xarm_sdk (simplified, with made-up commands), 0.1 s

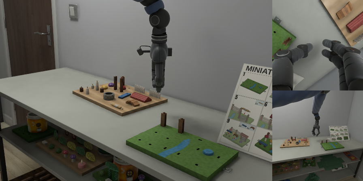R 451 -946 147, 11 1 -99, 90 43 10, 24, tips 0 -24 177, 15 22 178, -15 23 178. Base. Camera -589 -1389 475, 85 44 -30, 47 -88 2
arm.set_servo_cartesian([451.1, -946.4, 147.3, 174.2, 1.9, 115.7])
arm.set_gripper_position(132)
arm.move_thumb(0.0, -23.8, 176.6)
arm.move_index(15.2, 22.0, 177.9)
arm.move_middle(-15.2, 22.8, 178.0)
base.move(0.0, 0.0, 0.0)

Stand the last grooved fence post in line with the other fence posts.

arm.set_servo_cartesian([486.8, -905.6, 151.4, 174.1, 1.2, 117.2])
arm.move_thumb(0.0, -23.9, 176.7)
arm.move_index(15.2, 22.2, 177.9)
arm.move_middle(-15.2, 22.8, 178.1)
